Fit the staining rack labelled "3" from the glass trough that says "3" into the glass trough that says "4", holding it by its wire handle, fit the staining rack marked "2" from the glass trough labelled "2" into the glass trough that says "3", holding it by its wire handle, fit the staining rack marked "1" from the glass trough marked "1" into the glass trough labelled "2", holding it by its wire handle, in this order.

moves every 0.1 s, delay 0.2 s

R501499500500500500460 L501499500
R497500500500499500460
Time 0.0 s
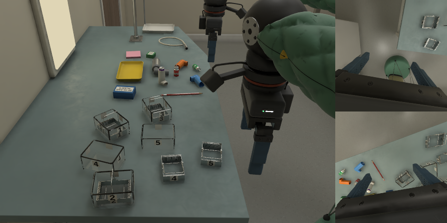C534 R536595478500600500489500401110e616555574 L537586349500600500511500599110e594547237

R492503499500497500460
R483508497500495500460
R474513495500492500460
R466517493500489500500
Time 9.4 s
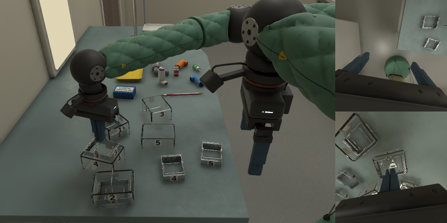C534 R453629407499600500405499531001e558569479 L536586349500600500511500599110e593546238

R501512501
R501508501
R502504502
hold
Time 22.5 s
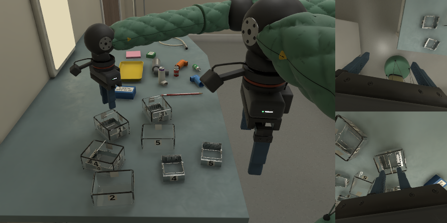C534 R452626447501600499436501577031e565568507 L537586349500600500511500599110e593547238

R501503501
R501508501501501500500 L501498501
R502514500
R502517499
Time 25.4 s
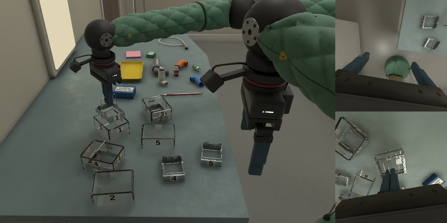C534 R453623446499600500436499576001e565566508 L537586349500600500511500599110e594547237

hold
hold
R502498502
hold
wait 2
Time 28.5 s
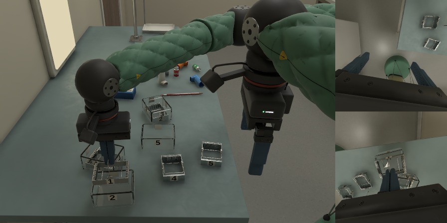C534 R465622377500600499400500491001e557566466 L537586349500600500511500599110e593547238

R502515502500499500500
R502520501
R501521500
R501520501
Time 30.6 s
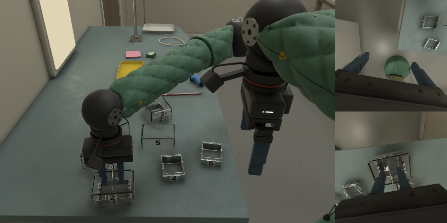C534 R465639378500600500401500489031e558574466 L537586349500600500511500599110e593547238

R505461502500500500540
R514454505500500500540
R524455509500500500540
R530462512500500500520
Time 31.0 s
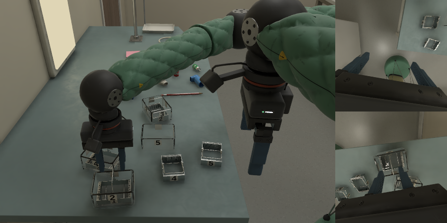C534 R466626378499600500401499490049e557569468 L537586349500600500511500599110e593547238

R532472512
R526481510
R517488506
R509494503
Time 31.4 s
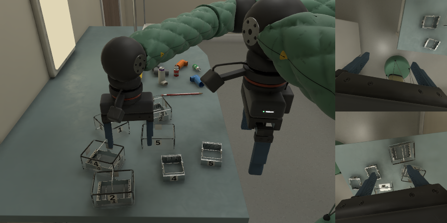C534 R479612383499600500401499489080e558561481 L537586349500600500511500599110e593547238

hold
hold
hold
hold
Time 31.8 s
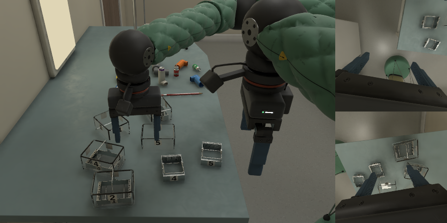C534 R482610384499600500401499489080e559560485 L536586349500600500511500599110e593547238

hold
hold
hold
hold
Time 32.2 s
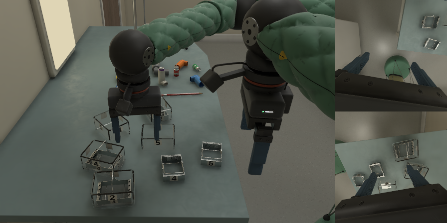C534 R482610384499600500401499489080e559560485 L537586349500600500511500599110e593547238

hold
hold
hold
hold
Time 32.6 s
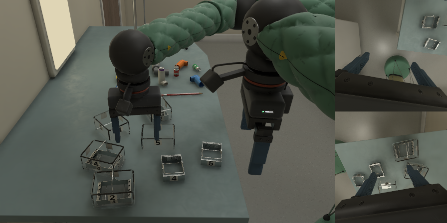C534 R482610384500600500401499489080e559560485 L537586349500600500511500599110e593547238

done
